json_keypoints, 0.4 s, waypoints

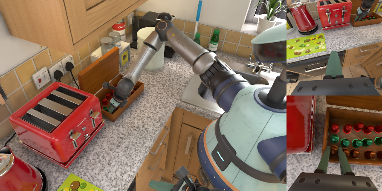R 409 -485 35, 26 -34 -90, -76 -65 2, 26. L 362 -10 149, 48 -67 -57, -81 -58 0, 0. Camera 503 312 853, -23 -70 -67, -95 30 1
{"right": {"points": [376.8, -444.3, 143.1, 426.0, -469.9, 34.3, 391.2, -499.4, 35.1]}, "left": {"points": [304.2, 70.3, 217.3, 353.7, -16.0, 149.4, 369.9, -4.3, 149.4]}}

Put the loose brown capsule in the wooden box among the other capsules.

{"right": {"points": [376.0, -446.0, 140.9, 428.0, -468.4, 31.9, 388.9, -502.1, 32.5]}, "left": {"points": [305.1, 69.8, 216.7, 354.4, -16.5, 148.8, 370.9, -4.7, 148.8]}}
